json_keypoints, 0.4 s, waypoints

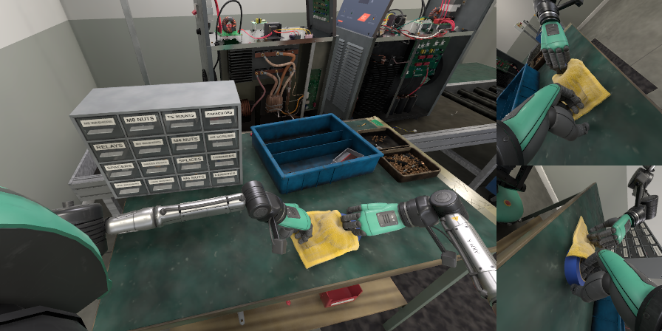R 558 -61 22, 41 33 -85, -61 79 1, 14, tips 15 32 125, 21 60 126, 4 61 126, -12 70 122, -28 59 109. L 442 86 18, 5 2 -100, -65 76 -2, 28, tips 15 -23 125, 21 -68 125, 4 -64 125, -12 -64 122, -27 -68 109. Camera 78 38 581, 68 34 -65, 45 -89 0
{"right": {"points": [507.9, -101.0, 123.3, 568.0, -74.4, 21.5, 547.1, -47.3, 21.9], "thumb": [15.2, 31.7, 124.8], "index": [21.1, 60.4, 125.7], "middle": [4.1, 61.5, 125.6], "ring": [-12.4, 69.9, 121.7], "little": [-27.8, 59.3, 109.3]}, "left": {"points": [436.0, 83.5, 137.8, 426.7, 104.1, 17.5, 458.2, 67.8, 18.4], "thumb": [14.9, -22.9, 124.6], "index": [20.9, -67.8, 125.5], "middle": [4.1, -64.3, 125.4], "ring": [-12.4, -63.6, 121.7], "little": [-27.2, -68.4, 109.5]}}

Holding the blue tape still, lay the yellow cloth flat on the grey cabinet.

{"right": {"points": [508.3, -101.1, 123.1, 564.0, -68.8, 21.4, 551.8, -53.0, 21.7], "thumb": [18.4, 63.0, 112.4], "index": [20.0, 43.2, 119.5], "middle": [4.1, 52.5, 122.5], "ring": [-12.4, 66.3, 120.7], "little": [-27.8, 56.6, 109.3]}, "left": {"points": [436.5, 83.1, 139.0, 432.3, 97.8, 18.9, 453.7, 73.1, 19.5], "thumb": [14.9, -31.7, 124.7], "index": [20.9, -59.2, 125.6], "middle": [4.1, -56.4, 125.5], "ring": [-12.4, -55.6, 121.7], "little": [-27.3, -60.3, 109.5]}}
